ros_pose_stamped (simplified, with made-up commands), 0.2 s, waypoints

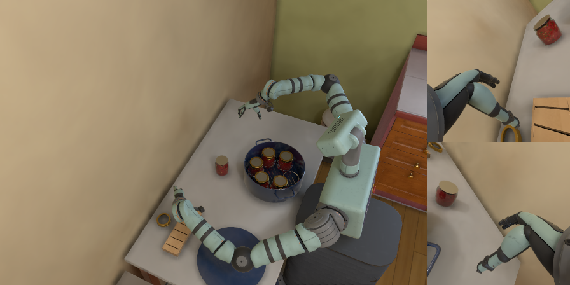R 558 -262 1043, 0 0 -100, 97 26 0, 81, tips 13 -11 103, 18 89 104, 3 89 105. L 669 257 956, 22 -17 -96, -65 71 -27, 81, tips 12 7 104, 18 -86 105, 3 -86 106. Base. Camera 105 938 2345, 32 -57 -76, -90 -44 -4
right_pose: {position: {x: 0.5575, y: -0.2623, z: 1.0435}, orientation: {x: -0.609, y: -0.793, z: 0.001, w: 0.001}}
right_gripper: {position: 0.0806}
right_thumb: {thumb_x: 0.0129, thumb_y: -0.0106, thumb_z: 0.1029}
right_index: {index_x: 0.0178, index_y: 0.0888, index_z: 0.1043}
right_middle: {middle_x: 0.0034, middle_y: 0.0895, middle_z: 0.1050}
left_pose: {position: {x: 0.6689, y: 0.2575, z: 0.9556}, orientation: {x: -0.365, y: 0.921, z: -0.119, w: 0.073}}
left_gripper: {position: 0.0806}
left_thumb: {thumb_x: 0.0125, thumb_y: 0.0073, thumb_z: 0.1042}
left_index: {index_x: 0.0180, index_y: -0.0859, index_z: 0.1054}
left_middle: {middle_x: 0.0030, middle_y: -0.0861, middle_z: 0.1056}
base: {forward: 0.0000, left: 0.0000, turn_left: 0.000}

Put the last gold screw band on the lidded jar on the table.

right_pose: {position: {x: 0.5575, y: -0.2629, z: 1.0428}, orientation: {x: -0.609, y: -0.793, z: 0.003, w: 0.002}}
right_thumb: {thumb_x: 0.0129, thumb_y: -0.0108, thumb_z: 0.1029}
right_index: {index_x: 0.0178, index_y: 0.0895, index_z: 0.1038}
right_middle: {middle_x: 0.0036, middle_y: 0.0899, middle_z: 0.1047}
left_pose: {position: {x: 0.7292, y: 0.3247, z: 0.8900}, orientation: {x: -0.604, y: 0.797, z: -0.003, w: 0.006}}
left_thumb: {thumb_x: 0.0125, thumb_y: 0.0075, thumb_z: 0.1045}
left_index: {index_x: 0.0180, index_y: -0.0859, index_z: 0.1055}
left_middle: {middle_x: 0.0031, middle_y: -0.0864, middle_z: 0.1055}
base: {forward: 0.0003, left: -0.0005, turn_left: 0.000}
